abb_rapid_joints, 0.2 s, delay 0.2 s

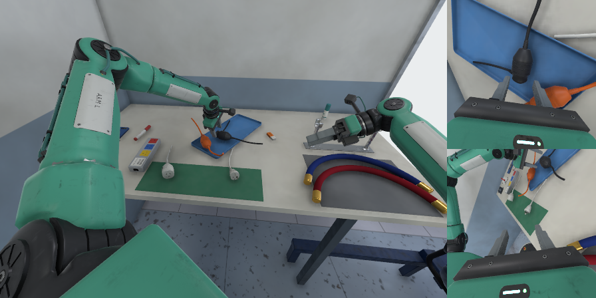R joints 82 1 -66 46 126 -88 153, 662 146 202, -46 73 -49, 75 3 -66, 59. L joints -53 127 23 81 105 -42 122, 683 571 59, 35 13 -93, -90 -24 -38, 51. Torso joints 535. Camera 123 58 537, 60 51 -62, 64 -77 0
T_ROB_R: MoveAbsJ [81.9,0.7,-65.9,46.1,126.3,-87.6,152.9], vmax, fine, tool0;
T_ROB_R: g_MoveTo 58.8;
T_ROB_L: MoveAbsJ [-52.8,126.7,22.8,81.3,105.1,-41.8,121.9], vmax, fine, tool0;
T_ROB_L: g_MoveTo 50.5;
Set_torso [535.4];

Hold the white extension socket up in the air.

T_ROB_R: MoveAbsJ [83.6,0.2,-67.7,49.5,123.7,-88.5,139.6], vmax, fine, tool0;
T_ROB_L: MoveAbsJ [-40.3,119.8,17.9,93.3,101.3,-48.7,115.4], vmax, fine, tool0;
T_ROB_L: g_MoveTo 58.5;
